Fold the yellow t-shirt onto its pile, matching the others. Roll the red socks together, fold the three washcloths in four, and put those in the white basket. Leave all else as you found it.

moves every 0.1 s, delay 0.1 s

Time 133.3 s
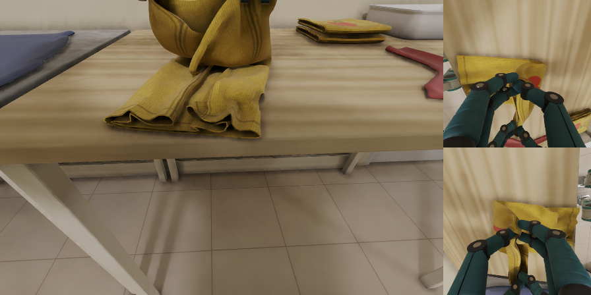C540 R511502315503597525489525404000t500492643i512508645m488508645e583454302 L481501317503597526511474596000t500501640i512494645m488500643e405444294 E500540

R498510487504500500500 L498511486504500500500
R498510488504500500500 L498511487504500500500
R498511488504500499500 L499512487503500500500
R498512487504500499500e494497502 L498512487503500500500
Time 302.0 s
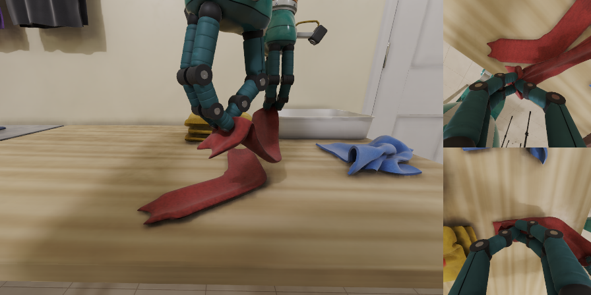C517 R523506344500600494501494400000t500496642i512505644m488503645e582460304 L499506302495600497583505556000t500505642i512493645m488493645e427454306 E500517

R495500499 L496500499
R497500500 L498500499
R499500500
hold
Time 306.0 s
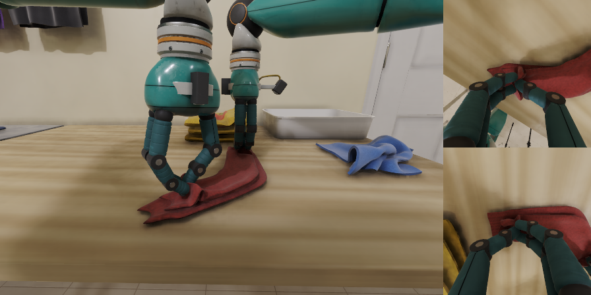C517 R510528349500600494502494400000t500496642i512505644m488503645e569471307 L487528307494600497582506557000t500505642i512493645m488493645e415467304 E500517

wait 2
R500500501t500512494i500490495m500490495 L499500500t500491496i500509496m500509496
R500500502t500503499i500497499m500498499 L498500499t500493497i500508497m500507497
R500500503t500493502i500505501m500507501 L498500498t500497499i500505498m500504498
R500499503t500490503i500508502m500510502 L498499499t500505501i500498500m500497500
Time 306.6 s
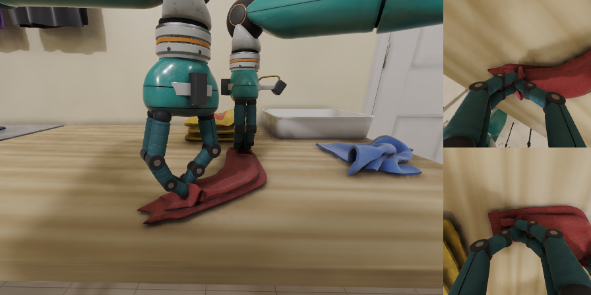C517 R510528349500600494502494400000t500496643i512505645m488504645e569471307 L486528307495600497582506557000t500505642i512492645m488492645e415467304 E500517

R500499502t500486503i500512502m500513502 L498499499t500511503i500492501m500492501
R500500502t500492502i500508501m500507501 Lt500511504m500492502
R500500503t500493501i500507501m500507501 L498500498t500512503i500490502m500491502
R500500503i500504500m500504500 L498500498t500506501i500494501m500495501
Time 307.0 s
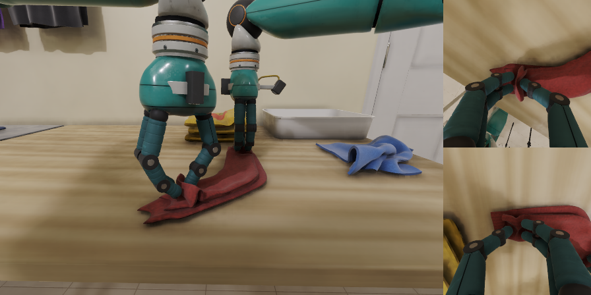C517 R510528350500600494502494400014t500484646i512515647m488515646e568471307 L485528306495600497582506557012t500515645i512486646m488486646e414467304 E500517

R500500502t500495500i500505500m500506500 L498500499t500506500i500494500m500494500
R500500502i500503500m500504500 L498499499t500503500i500497500m500497500
R500500502t500495500i500505500m500506500 L498499498t500505500i500495500m500494500
R500500502m500503500 Lm500496500
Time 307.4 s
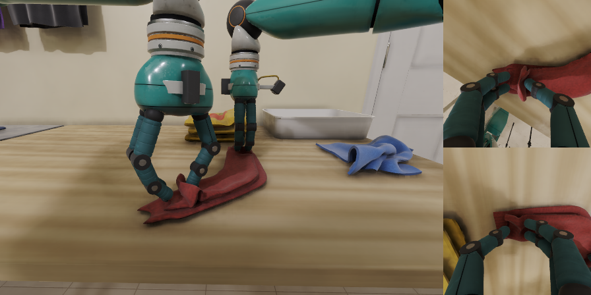C517 R510528352500600494502494400025t500478646i512521647m488521647e567471307 L484528305495600497582506557025t500522646i512480647m488480647e413466303 E500517

R499500503t500494500i500506500m500506500 L498500499t500506500i500494500m500494500
R499500503t500497500i500503500m500503500 L498500499t500503500i500497500m500497500
R500500502t500495500i500506500m500506500 L498500499t500505500i500494500m500494500
R500500502t500496500 L498500499i500496500m500496500
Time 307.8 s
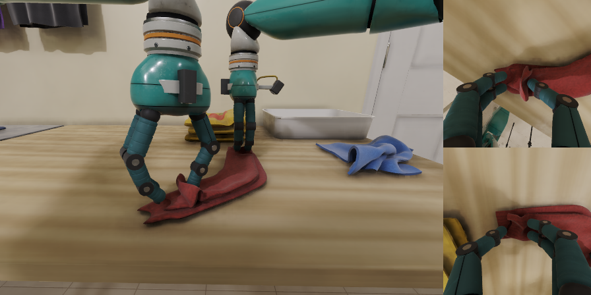C517 R510528353500600494502494400035t500473646i512525647m488525647e566470307 L484528305495600497582506557034t500527646i512475647m488475647e412466303 E500517

hold
hold
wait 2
R501496501 L499496499
R501491501 L499491498e499491500
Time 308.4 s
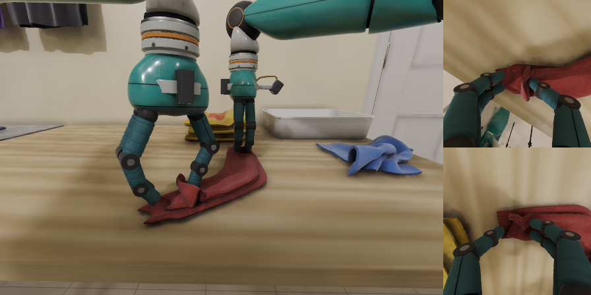C517 R510528353500600494502494400042t500470646i512529647m488529647e566470307 L483528305495600497582506557041t500530646i512471647m488471647e411466303 E500517

R500485502 L498485498
R500482501499500500500e498487500 L497481498
R501479500 L495479500
R502480499 L494480500
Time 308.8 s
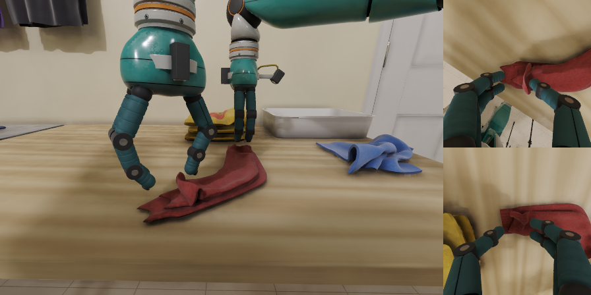C517 R510522354500600494502494400042t500470646i512529647m488529647e565467308 L482521304495600497582506557041t500530646i512471647m488471647e410461303 E500517

R503481498 L494481500
R505480497 L492481501
R508481494 L491480502
R509482493 L491482502
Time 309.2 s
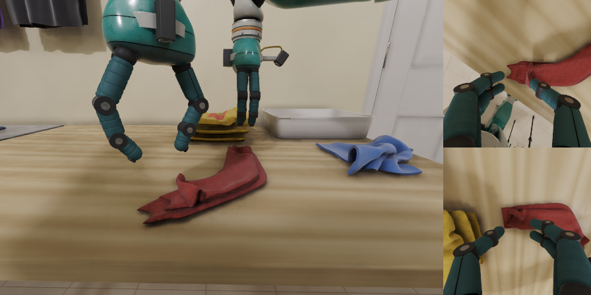C517 R511513353500600494502494400042t500470646i512529647m488529647e567462307 L479513304495600497582506557041t500530646i512471647m488471647e408457301 E500517

R507486494 L492486502
R505491496 L494491502
R503495498 L497495502
hold
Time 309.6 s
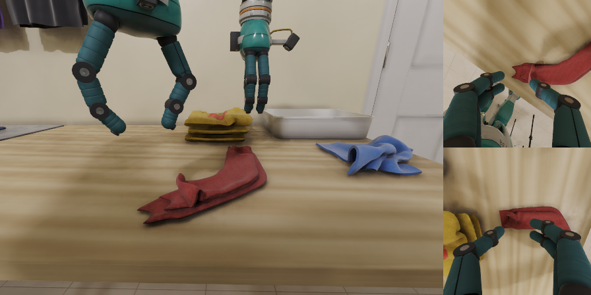C517 R514507350500600494502494400042t500470646i512529647m488529647e571460307 L476507305495600497582506557041t500530646i512471647m488471647e405454299 E500517

hold
hold
R499500499 L497500500t500501500i500499500
R498500496501502500500t500499500i500501500m500501500 L494499500t500502500i500498500m500499500
R498500493501504500500 L489498501500499499500
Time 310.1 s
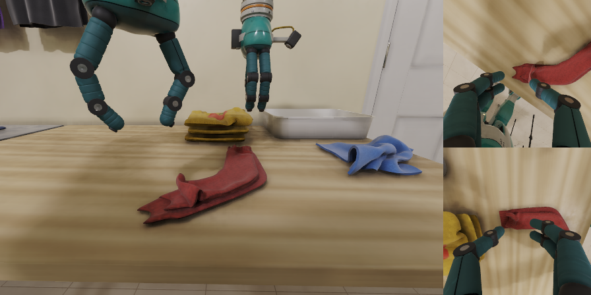C517 R515507350500600493502493400042t500470646i512529647m488529647e571460306 L475506306494600497582506557041t500530646i512471647m488471647e404454299 E500517

R498500491500505500500t500498500i500502500m500502500 L485497502t500503500i500497500m500497500
R496499489500507500500m500502500 L480496503500499499500i500498500
R494499486501508500500t500497500i500503500m500503500 L476496505501498499500t500503500i500497500m500496500
R493500483501509500500m500503500 L473496507501498499500
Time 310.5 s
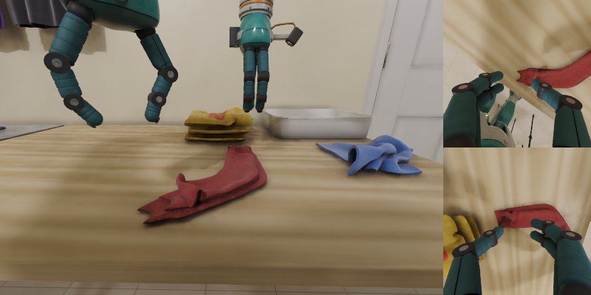C517 R513507346500600495494495400045t500468646i512531647m488530647e573460306 L469505306496600497581505558046t500532646i512469647m488469647e398453295 E500517

R493500481501511499500t500497500i500503500m500503500 L472496509501498499500t500503500i500497500m500496500
R492500481501511499500t500497500i500503500m500503500e503497499 L473497511501498499500t500503500i500497500
R491500481501511500500t500496500i500504500m500503500e503495499 L475498512501498499500t500504500i500496500m500497500
R490499481501511500500m500503500e500497500 L477498513501498499500m500497500
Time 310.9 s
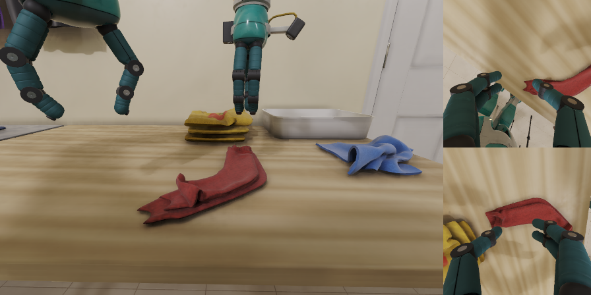C517 R510507338500600497478497402051t500465646i512533647m488533647e575460306 L457503310498600498580503561052t500535646i512466647m488466647e388453288 E500517

R490500482501511500500t500497500i500504500m500504500 L480499513501498499500t500504500i500496500m500497500
R489499482501511500500t500497500 L483499514501498499500m500496500
R489500482501512500500t500496500i500504500m500504500 L485500514501498499500t500504500i500496500m500496500
R488500482501511500500 L487500515500497500500i500496500m500496500
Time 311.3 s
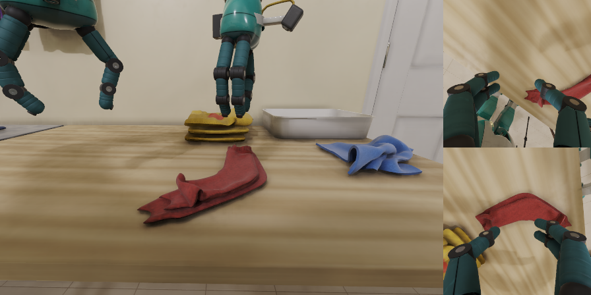C517 R505506329500600499460499408059t500461646i512538647m488537647e575459306 L447503317500600500577500563060t500539646i512462647m488462647e381453282 E500517

R488501482501511499500t500496500i500504500m500504500 L489501515500497500500t500504500i500496500m500496500
R487501481500510499500 L491503518500497500500i500496500m500496500
R484502481500510500500t500496500i500504500m500504500 L491505521501497500500t500504500i500496500m500496500e503501503
R482504481500510500500 L493507523501497500500t500504500e505501505
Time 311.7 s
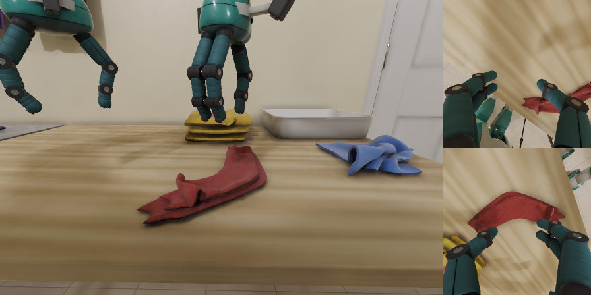C517 R500506322501600501447501415066t500458646i512541647m488541647e572459306 L443503323500600499575500566068t500543646i512458647m488458647e381453282 E500517

R481505480501510499500t500496500i500504500m500504500 L494507524500497500500t500504500i500496500m500496500
R481506480501510499500 L495508526500497500500t500503500
R481507481500509500500t500497500i500503500m500503500 L496509528t500504500i500496500m500496500
R481509483500509500500 L498511527501498500500i500497500m500497500
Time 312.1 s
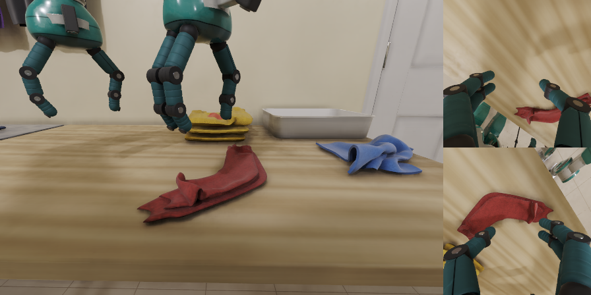C517 R492508313502600502435503424073t500454646i512545647m488544647e565459307 L440506334501600499572500570076t500547646i512454647m488454647e384455285 E500517

R483510484501510499500 L500510525501497500500t500504500i500496500m500496500
R486511486501510499500 L500505515
R488512489500509500500 L500501505t500503500i500496500m500496500
R492516492500507500500e492505500 Lt500503500
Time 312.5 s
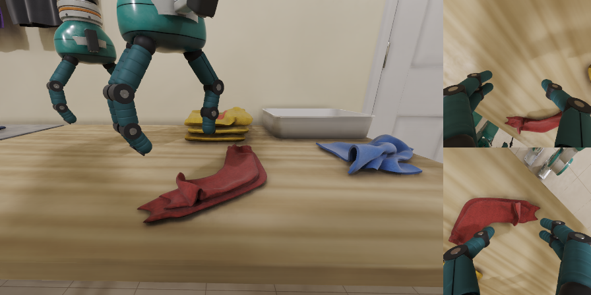C517 R485512306503600503424504435076t500452646i512546647m488546647e557460308 L440510344501600500570500572083t500551646i512450647m488450647e389457289 E500517

R495519494501505500500 Lt500503500i500497500m500497500
R498520497501503500500
R499519498500502500500 Li500498500m500498500
R499515499
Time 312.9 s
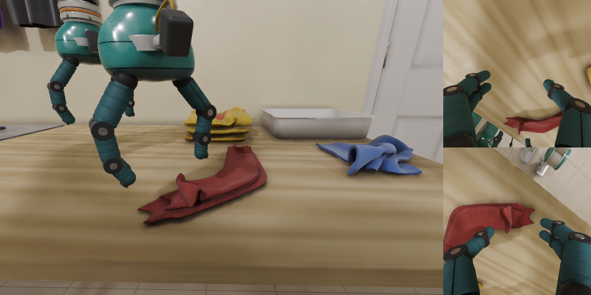C517 R482522303504600503419505442077t500452646i512546647m488546647e554465308 L440510344501600500570499572090t500554646i512447647m488447647e389458289 E500517

R499510500
R500505500
hold
hold
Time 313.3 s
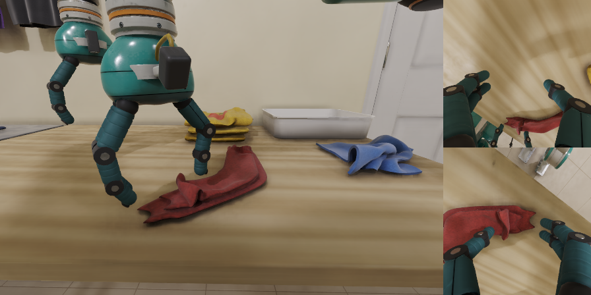C517 R482525303504600503418505442077t500452646i512546647m488546647e554467308 L440510344501600500570499572091t500554646i512446647m488446647e389458289 E500517

hold
R500500500
R500501500500501499500
R500502500
R500504500
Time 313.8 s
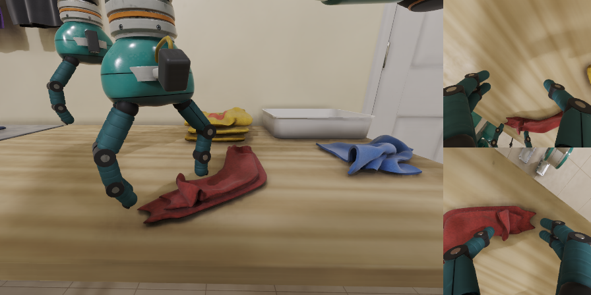C517 R482526303505600503418505443077t500452646i512546647m488546647e554467308 L440510344501600500570499572091t500554646i512446647m488446647e389457289 E500517

R500505500
R500505499
R501505499
R501505500
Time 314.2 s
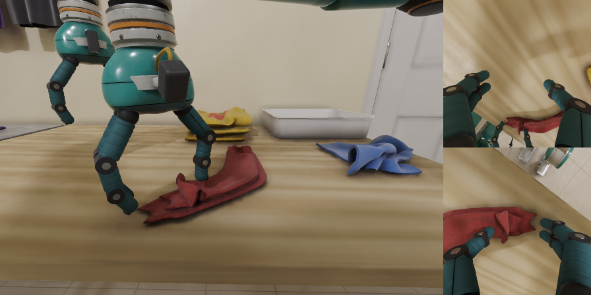C517 R482528303505600503418505443077t500452646i512546647m488546647e554468308 L440510344501600500570499572091t500554646i512446647m488446647e389457289 E500517

R500505500
R500505500
R500505500
R500504500
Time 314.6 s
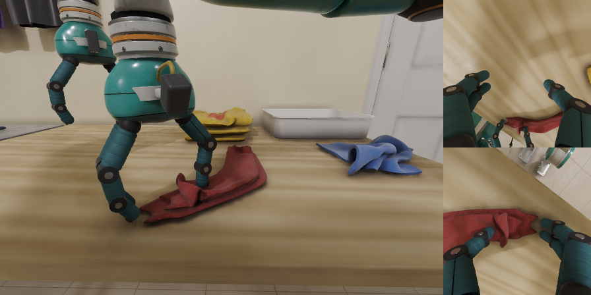C517 R482530303505600503418506443077t500452646i512546647m488546647e554470308 L440510344501600500570499572091t500554646i512446647m488446647e389457289 E500517

R500504500
R500503500
R500502499
hold
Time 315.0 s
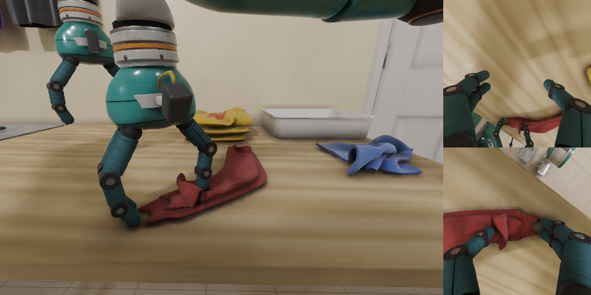C517 R482531303505600503418505443077t500452646i512546647m488546647e554470308 L440510344501600500570499572091t500554646i512446647m488446647e389458289 E500517

hold
hold
R501501501500500501500t500502500i500499500m500498500
R503502502499500502500t500506500i500496500m500496500
R503502502t500501500i500499500m500499500
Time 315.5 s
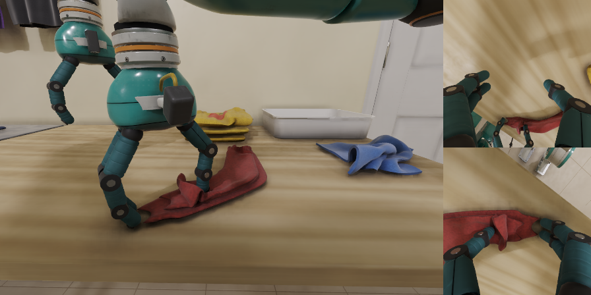C517 R482532303504600503418504443076t500453646i512546647m488545647e554471308 L440510344501600500570499572091t500554646i512446647m488446647e389457289 E500517

R502501502t500504500i500496500m500497500
R502501501t500507500i500493500m500494500
R502501502t500506500i500494500m500495500
R502501502t500508499i500492500m500493500
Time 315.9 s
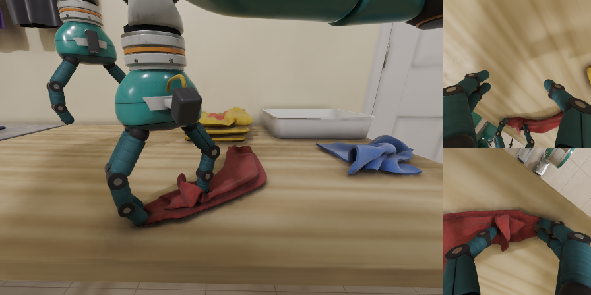C517 R483532303503600502418503443066t500459646i512543647m488541647e556471308 L440510344501600500570499572091t500554646i512446647m488446647e389457289 E500517

R502501501t500506499i500493500m500495500
R502501501t500508498i500491499m500493499
R502501501t500505499
R502501501t500499501i500499500m500499500
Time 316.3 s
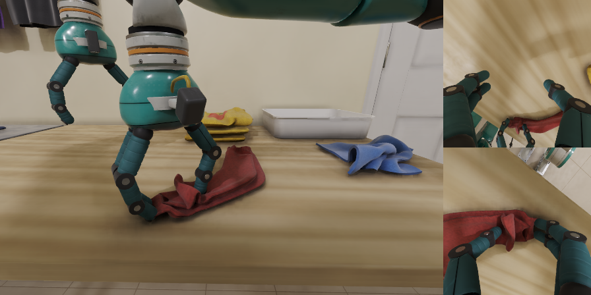C517 R484532304503600502418503443052t500466644i512535646m488535646e557471308 L440510344501600500570499572091t500554646i512446647m488446647e389458289 E500517

R502500501t500499501i500500501m500500501
R502500501m500500501
R502500501501500499500t500501500i500498500m500497500
R502501502t500503500
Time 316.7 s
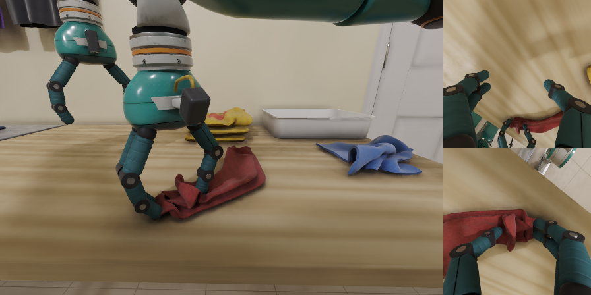C517 R485532304503600502418504443051t500466645i512534647m488534647e558471308 L440510344501600500570499572091t500554646i512446647m488446647e389457289 E500517

R502501502t500506499i500494499m500495499
R502501502t500508499i500493499m500494499
R502501501t500508499i500493499m500494499
Rt500507499i500494499m500494499
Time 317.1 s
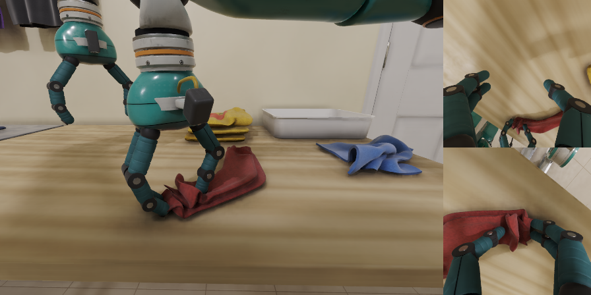C517 R486532305504600503418505443040t500472644i512529646m488529646e558471308 L440510344501600500570499572091t500554646i512446647m488446647e389458289 E500517

R500500500t500496501i500502501m500502501
Rt500493502
Rt500491502
hold
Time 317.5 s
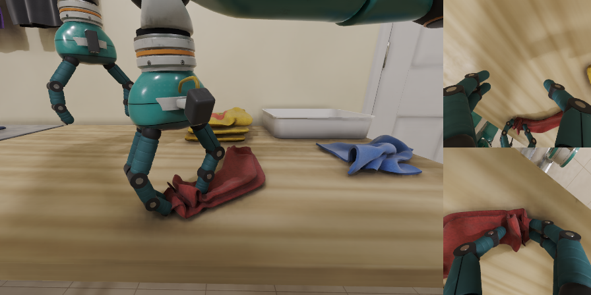C517 R486532305504600503418505443040t500471645i512528646m488528646e558471308 L440510344501600500570499572091t500554646i512446647m488446647e389457289 E500517

Rt500496501
hold
Rt500501500i500500501m500499500
R501500500499500501500t500505499i500497500m500497500
R501500501498500502500t500509498i500495499m500495499
R502500501498500503500t500510497i500493498m500493498
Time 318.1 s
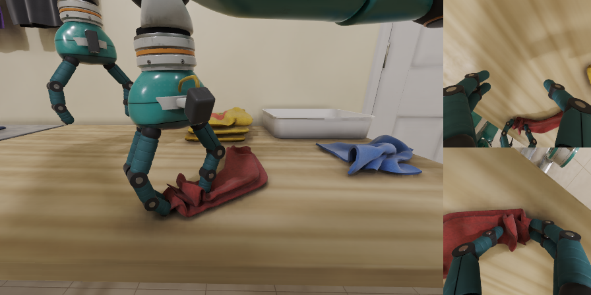C517 R486532305503600502418504443041t500469646i512528647m488528646e559471308 L440510344501600500570499572091t500554646i512446647m488446647e389458289 E500517

R502499501498500503500t500507499i500495499m500495499
R502499502498500503500t500502501i500498501m500498501
R502499502498500503500t500500501i500500501m500500501
R503499502498500503500t500499501m500501501
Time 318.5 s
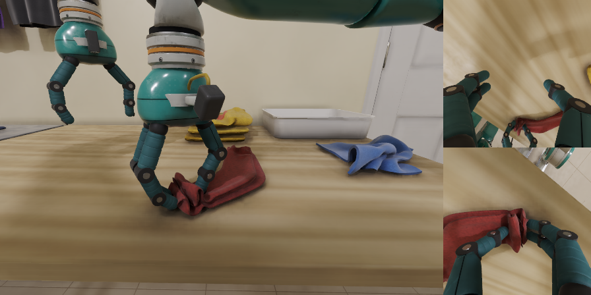C517 R487532306499600499418499443029t500477644i512523646m488523646e562472308 L440510344501600500570499572091t500554646i512446647m488446647e389458289 E500517

R503499502498500503500
R503500502498500504500t500503500i500497500m500497500
R502500502497500504500t500504500i500496500m500496500
R503499502496500505500i500496500m500495500
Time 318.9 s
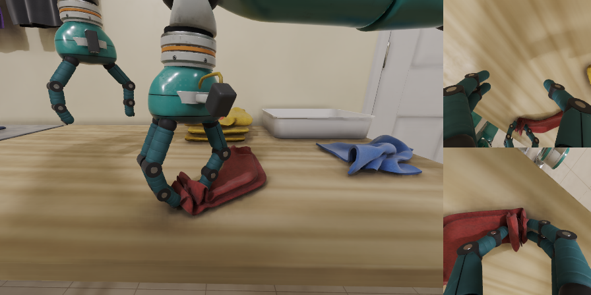C517 R488531306494600496418493443029t500477645i512523646m488523646e566473307 L440510344501600500570499572091t500554646i512446647m488446647e389457289 E500517

R503499502495500507500t500503500i500496500m500496500
R502499502495500508500t500501500i500499500m500499500
R503499502495500508500t500504499i500497499m500497499
R503499502494500508500t500503500i500497500m500497500
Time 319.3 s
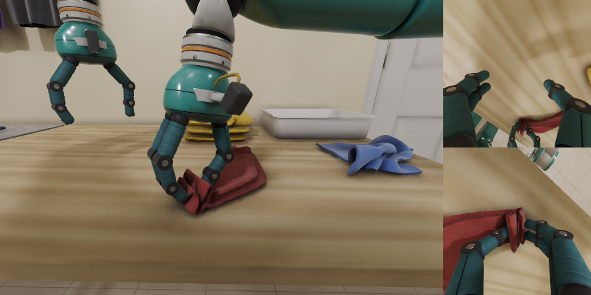C517 R489531307485598490419481444021t500481645i512519646m488518646e572476306 L440510344501600500570499572091t500554646i512446647m488446647e389457289 E500517

R503499502493500509500t500501500i500498500m500498500e516506495
R503499502493500510500t500499501i500500501m500500501
R503500502494500510500t500499500
R503500503494500509500t500503499i500498499m500497499
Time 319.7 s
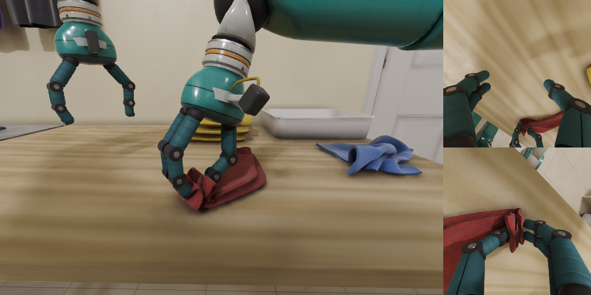C517 R490530308471594480423465447017t500483645i512517646m488517646e579479304 L440510344501600500570499572091t500554646i512446647m488446647e389458289 E500517

R504499503494499508500t500500501i500499500m500499500
R504499503495500508500t500502500i500497499m500497499
R504499502495500508500t500499501i500500501m500499500
R504499502494500508500t500501500i500499500
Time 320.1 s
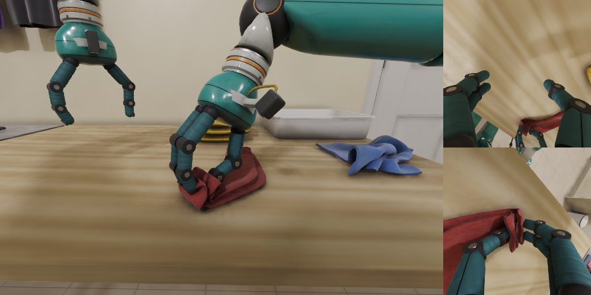C517 R491530309460587472428451450015t500484645i512516646m488516646e585484301 L440510344501600500570499572091t500554646i512446647m488446647e389458289 E500517

R503499503494500508500t500504499i500497499m500497499
R503499503494500508500t500499500i500499500m500501500
R504499502494500508500t500503499i500497499m500498499
R504499502494500509500t500499501i500501501m500501501
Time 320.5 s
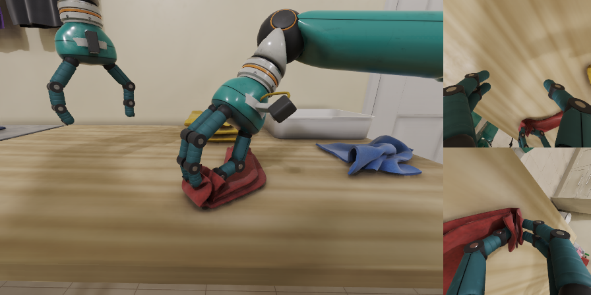C517 R492529310449579465435438455011t500486645i512514646m488514646e589488298 L440510344501600500570499572091t500554646i512446647m488446647e389458289 E500517

R503499503494500509500t500503500i500499500m500498500
R504500503495500508500t500499501i500501501m500501501
R504499502496500507500t500503499i500497499m500498499
R504499502495500506500t500501500i500499500m500500501
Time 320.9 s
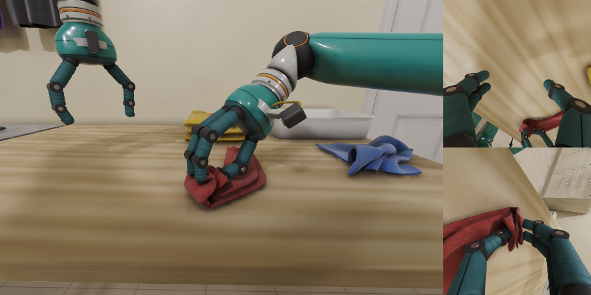C517 R493528311440568459444427461011t500486645i512514646m488514646e592494295 L440510344501600500570499572091t500554646i512446647m488446647e389458289 E500517

R503499503495499506500t500504499i500497499m500497499
R503500502495499507500t500506498i500495499m500495499
R504499502495500507500t500499500i500500501m500499500
R504500503495500507500t500497501i500500501
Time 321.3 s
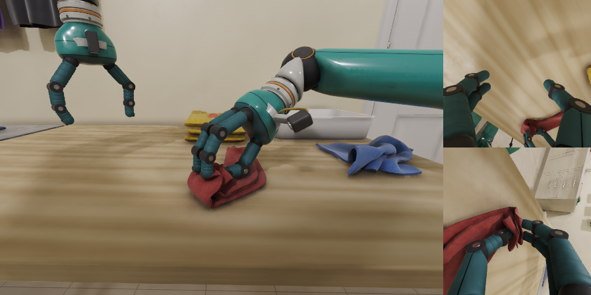C517 R495528312433558453453418467005t500489644i512512646m488512646e593498292 L440510344501600500570499572091t500554646i512446647m488446647e389458289 E500517

R503500502496500506500m500500501
Rt500498501
hold
Rt500501500
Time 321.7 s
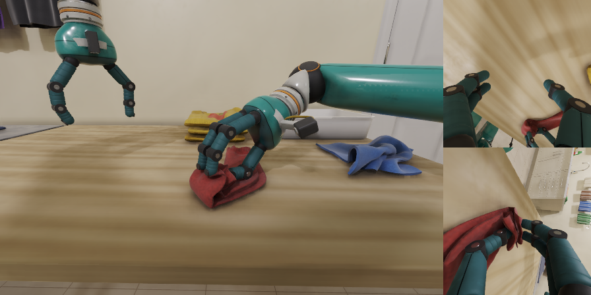C517 R496528312429551451458414471010t500486645i512513647m488513647e593501291 L440510344501600500570499572091t500554646i512446647m488446647e389458289 E500517

Rt500501500
R500499501502500498500
R500499501505500493500m500500499e502486506
R500498501507500489500t500499500i500501500m500501500
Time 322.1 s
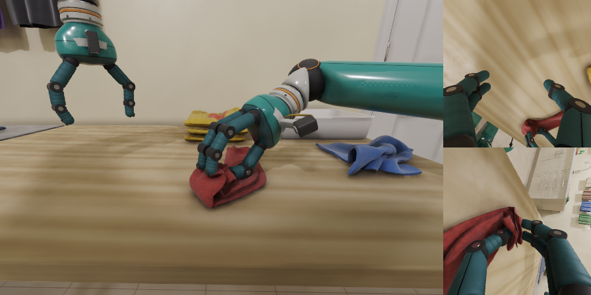C517 R496527312432556453454417468009t500486646i512513647m488513647e593498292 L440510344501600500570500572091t500554646i512446647m488446647e389458289 E500517

R501498501508500488500
R501498501508500489500t500498500 L500500500
R501499500507500490500t500499500m500501500
R501499500507500490500t500498500i500501500m500502500
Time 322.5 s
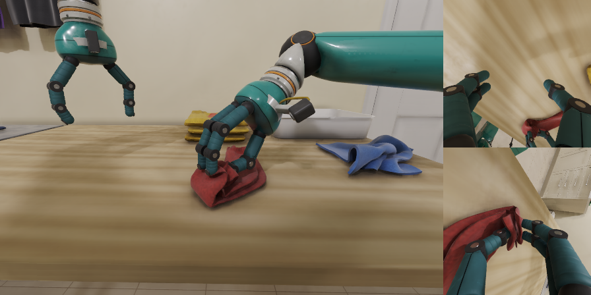C517 R497527313441570459443428460011t500485646i512514647m488513647e593492295 L440510344501600500570499572091t500554646i512446647m488446647e389457289 E500517

R501498500507500490500t500499500
R500498501507500490500t500499500i500502500
R501499501508500489500t500499500
R501499501508500488500t500498500i500502500m500502500
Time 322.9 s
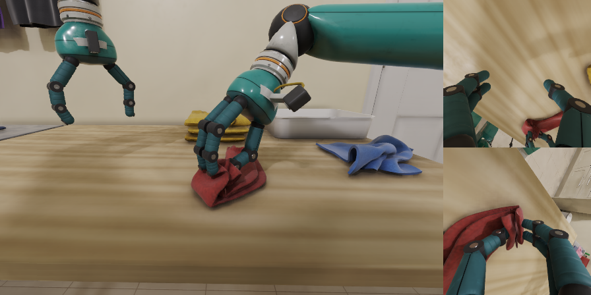C517 R497527313453582467433443453014t500484646i512515647m488515647e591486298 L440510344501600500570499572091t500554646i512446647m488446647e389458289 E500517

R501499501508501488500
R501499501508500489500t500498499i500502499m500503499
R501500500507500490500
R501500500506500490500t500499500i500502500
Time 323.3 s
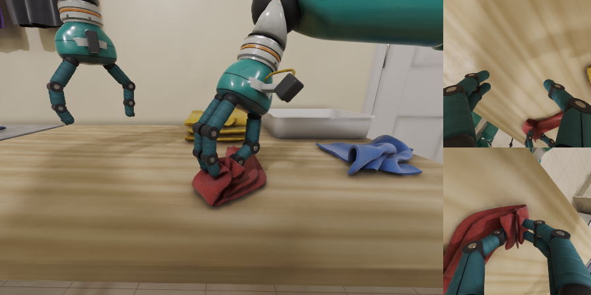C517 R498526314468592478424461447018t500482645i512517647m488517647e587479301 L440510344501600500570499572091t500554646i512446647m488446647e389458289 E500517

R501500501507500490500i500502500m500501500
R501500501507500490500t500499500i500502500m500501500
R501500501506500491500t500499500e489486505
R501500501506500491500t500498500i500502500m500502500
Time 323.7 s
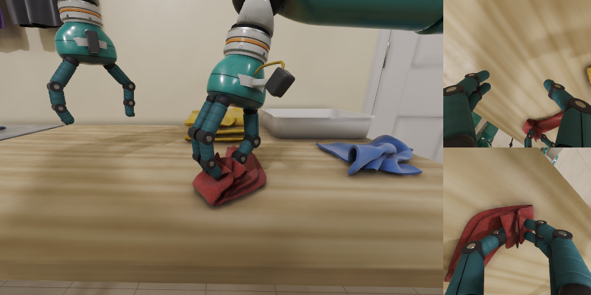C517 R499527315482598488420478444021t500481645i512519647m488518646e582475303 L440510344501600500570500572091t500554646i512446647m488446647e389458289 E500517

R502500500506500491500
R501501500506500491500t500498500i500502500m500502500
R501501501506500492500
R501501501505500494500
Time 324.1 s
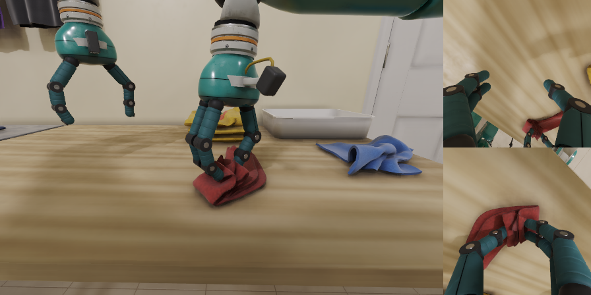C517 R500527315496600497418495443025t500479645i512520647m488520646e577470305 L440510344501600500570499572091t500554646i512446647m488446647e389458289 E500517

R501500501
hold
R500500500500500499500
hold
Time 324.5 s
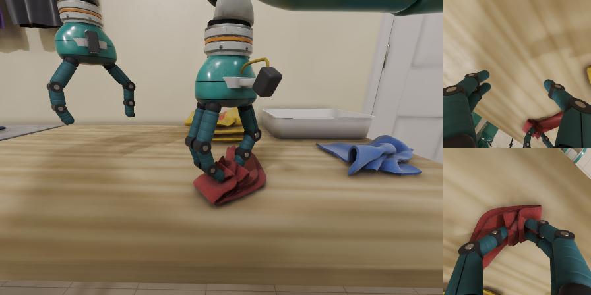C517 R501527316500600500418500443026t500478645i512521647m488521646e575469306 L440510344501600500570499572091t500554646i512446647m488446647e389458289 E500517

hold
R501498500497500504500t500498500i500502500m500502500
R501497500495500507500t500495500i500504500m500505500
R502496501495500508500i500504500
